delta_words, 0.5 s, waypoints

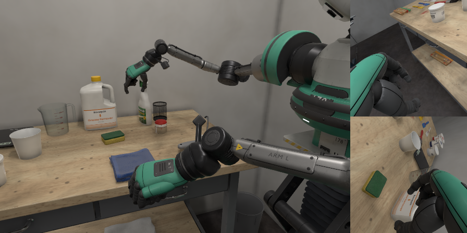R -179 232 1010, -17 91 37, -90 1 -44, 36, tips 15 12 124, 15 82 125, 6 44 74, -10 40 66, -22 39 59. L -66 343 433, -25 92 29, 97 21 14, 20, tips 15 -22 124, 15 -71 126, 6 -44 74, -10 -40 66, -22 -39 60. Camera 469, 0 33 94, 100 1 0

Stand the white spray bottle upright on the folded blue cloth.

R right 30 up 70 away 120 tipaway 11 ccw 2 tipleft 6 open 1t500499500i500500500m500500500r500500499l501500499 L right 0 tipaway 1t500500500i500500500m500500500r500499500l500499499
